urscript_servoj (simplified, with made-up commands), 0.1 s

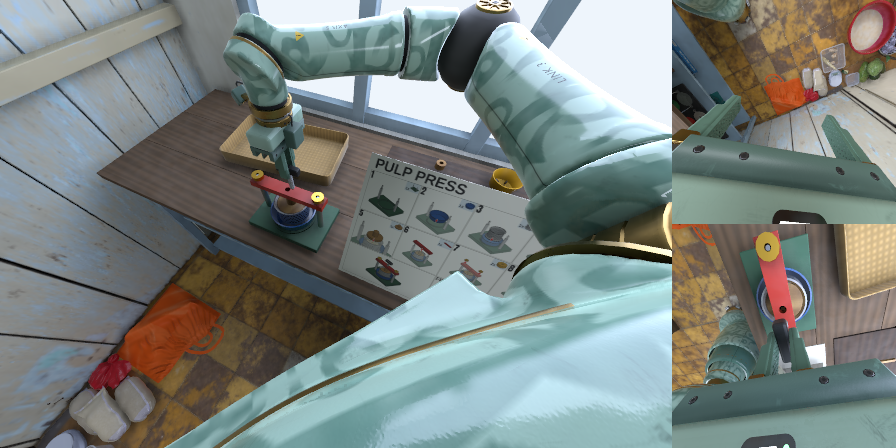R joints 103 27 -95 92 -120 105 -6, 518 -108 206, -1 0 -100, 61 -79 -1, 15. L joints 104 3 70 104 29 137 18, 326 554 330, 0 0 -100, 0 100 0, 110. Torso joints 276. Base. Head -28 58. Camera 152 -32 557, 47 -25 -85, -47 -88 0
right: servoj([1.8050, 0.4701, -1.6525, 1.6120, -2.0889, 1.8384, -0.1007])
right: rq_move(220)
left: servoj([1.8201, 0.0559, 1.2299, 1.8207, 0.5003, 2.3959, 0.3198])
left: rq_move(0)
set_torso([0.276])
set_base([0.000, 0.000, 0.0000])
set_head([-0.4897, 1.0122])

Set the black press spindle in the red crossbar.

right: servoj([1.7953, 0.4290, -1.6579, 1.5435, -2.0879, 1.8277, -0.1235])
right: rq_move(254)
set_base([0.000, 0.000, 0.0003])
set_head([-0.4872, 1.0116])
